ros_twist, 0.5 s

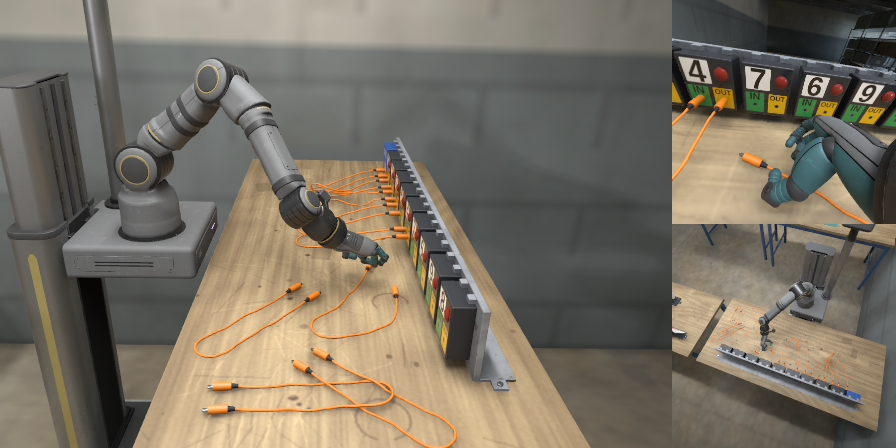R 547 -140 896, 18 55 -82, 93 -36 -4, 22, tips 14 15 91, 13 64 91, 5 36 62. Base. Camera 444 -1153 1422, 3 92 -40, 100 -3 3

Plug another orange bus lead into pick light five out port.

twist: {linear: {x: 0.005, y: 0.016, z: -0.020}, angular: {x: -0.01, y: 0.00, z: 0.03}}
gripper: {position: 0.015}
thumb: {thumb_x: 0.000, thumb_y: 0.010, thumb_z: 0.000}
index: {index_x: 0.000, index_y: -0.010, index_z: 0.000}
middle: {middle_x: 0.000, middle_y: 0.000, middle_z: 0.000}
cmd_vel: {linear: {x: 0.000, y: 0.000}, angular: {z: 0.000}}
